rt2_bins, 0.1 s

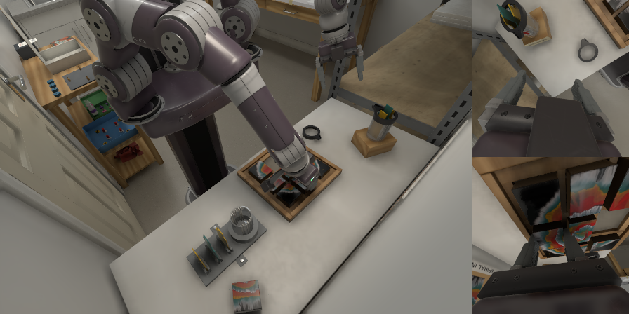R 452 56 40, 1 39 -92, -100 1 -1, 48. L 344 340 176, 34 5 -94, -75 -58 -31, 94. Base. Camera 652 -283 611, -54 34 -77, 64 76 -12

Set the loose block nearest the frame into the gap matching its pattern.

0 128 129 127 128 128 128 149 128 128 128 128 128 128 0 128 128 128
